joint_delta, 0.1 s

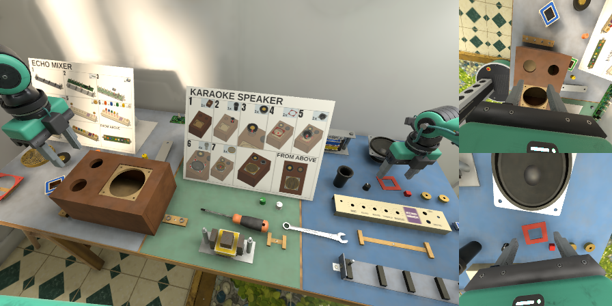R joints 97 62 -118 87 -86 70 21, 588 -490 42, -1 -1 -100, 5 -100 1, 76. L joints 96 80 -87 119 96 -96 -58, 448 407 225, 1 0 -100, 99 -14 1, 50. Torso joints 588. Base. Camera 118 -10 602, 69 6 -73, 8 -100 -1

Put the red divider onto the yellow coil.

R492499499499497491495500 L500499500500500500500500 B500500500
